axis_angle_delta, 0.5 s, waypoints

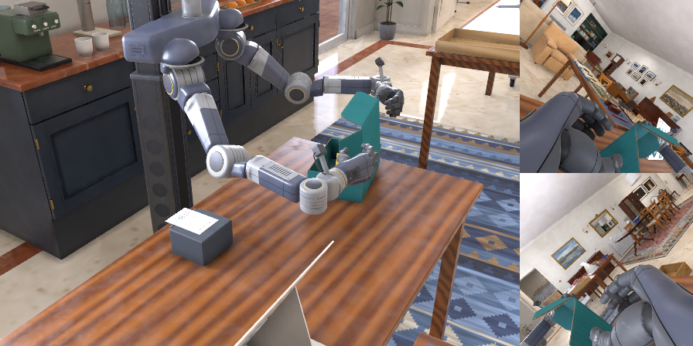R 604 -296 955, -19 98 -5, 97 20 17, 33, tips 15 23 124, 21 70 125, 4 71 125, -12 72 122, -27 74 109. L 639 57 957, -38 -92 -5, -91 38 -17, 33, tips 15 -23 124, 21 -71 125, 4 -71 125, -13 -72 122, -27 -74 109. Base. Camera 745 -1613 1596, -26 84 -48, 96 28 -3

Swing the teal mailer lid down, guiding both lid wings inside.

right position: 0.0 1.4 0.1; gripper: 3.3; thumb: 0.0 0.0 0.0; index: 0.0 0.0 0.0; middle: 0.0 0.0 0.0; ring: 0.0 0.0 0.0; little: 0.0 0.0 0.0
left position: -0.3 -1.5 0.1; rotation: 0.53 -0.39 -0.76 0.2; gripper: 3.3; thumb: 0.0 0.0 0.0; index: 0.0 0.0 0.0; middle: 0.0 0.0 0.0; ring: 0.0 0.0 0.0; little: 0.0 0.0 0.0
base: 0.0 0.0 0.0
